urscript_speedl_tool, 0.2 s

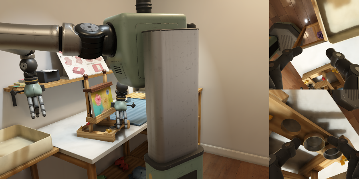R -128 487 1275, -16 99 -5, 29 -1 -96, 50, tips 0 -35 144, 23 93 136, 0 33 146, -23 94 136. L -501 310 1016, 0 100 0, -51 0 86, 44, tips 0 32 145, 23 -102 130, 0 -30 146, -23 -102 130. Base. Camera 560, -1 21 98, 100 6 0

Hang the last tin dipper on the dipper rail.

speedl(in_tool([0.001, 0.000, -0.004, 0.00, 0.00, 0.00]), a=5) # right
rq_move(152) # right
set_thumb([0.000, 0.000, 0.000]) # right
set_index([0.000, 0.017, -0.011]) # right
set_middle([0.000, 0.000, 0.000]) # right
set_ring([0.000, 0.016, -0.014]) # right
speedl(in_tool([0.000, 0.000, 0.000, 0.00, 0.00, 0.00]), a=5) # left
rq_move(167) # left
set_thumb([0.000, 0.000, 0.000]) # left
set_index([0.000, 0.000, 0.000]) # left
set_middle([0.000, 0.000, 0.000]) # left
set_ring([0.000, 0.000, 0.000]) # left
set_base([0.000, 0.000, 0.00])
